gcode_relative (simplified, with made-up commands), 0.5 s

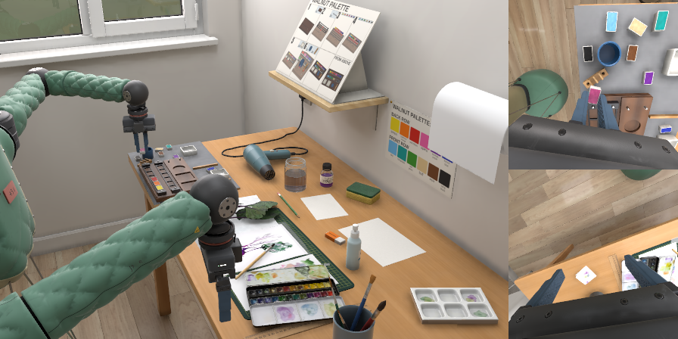R 608 -607 191, 0 0 -100, 0 100 0, 110. L 513 427 83, 0 0 -100, 100 -10 0, 18. Base. Camera 483 -1450 857, 21 88 -43, 97 -24 -2

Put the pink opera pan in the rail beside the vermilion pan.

T1 G91 G1 X0.2 Y-0.3 Z-0.4
T2 G91 G1 X16.5 Y-107.8 Z-1.4 A0.0 B0.2 C9.7 S0.0
